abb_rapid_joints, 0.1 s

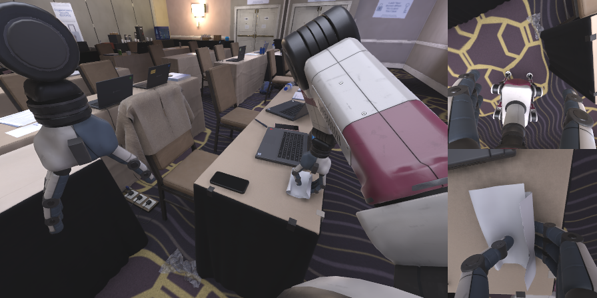R joints 138 22 -49 98 -122 42 -120, 435 -605 21, 4 2 -100, -89 -45 -5, 27, tips 0 -23 144, 23 22 146, 0 22 146, -23 21 146. L joints 141 10 75 90 124 83 -17, 531 -22 269, 0 0 -100, 0 -100 0, 126, tips 0 76 145, 23 -74 147, 0 -74 147, -23 -74 147. Torso joints 121. Camera 221 -53 517, 67 -50 -55, -60 -80 0
T_ROB_R: MoveAbsJ [138.4,21.6,-49.3,97.5,-122.4,41.7,-120.5], vmax, fine, tool0;
T_ROB_R: g_MoveTo 27.1;
T_ROB_R: Set_thumb [0.0,-23.0,144.5];
T_ROB_R: Set_index [23.0,21.8,146.5];
T_ROB_R: Set_middle [0.0,21.8,146.5];
T_ROB_R: Set_ring [-23.0,21.3,146.4];
T_ROB_L: MoveAbsJ [141.5,10.4,74.8,90.4,123.6,82.8,-16.6], vmax, fine, tool0;
T_ROB_L: g_MoveTo 126.1;
T_ROB_L: Set_thumb [0.0,75.7,144.9];
T_ROB_L: Set_index [23.0,-74.1,146.5];
T_ROB_L: Set_middle [0.0,-74.1,146.5];
T_ROB_L: Set_ring [-23.0,-74.1,146.5];
Set_torso [121.5];

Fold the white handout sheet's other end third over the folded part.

T_ROB_R: MoveAbsJ [136.9,20.1,-49.6,97.0,-123.0,42.4,-118.5], vmax, fine, tool0;
T_ROB_R: g_MoveTo 26.9;
T_ROB_R: Set_thumb [0.0,-22.9,144.9];
T_ROB_R: Set_index [23.0,21.4,146.2];
T_ROB_R: Set_middle [0.0,21.4,146.2];
T_ROB_R: Set_ring [-23.0,21.6,146.1];
T_ROB_L: MoveAbsJ [141.4,10.4,74.8,90.4,123.6,82.8,-16.7], vmax, fine, tool0;
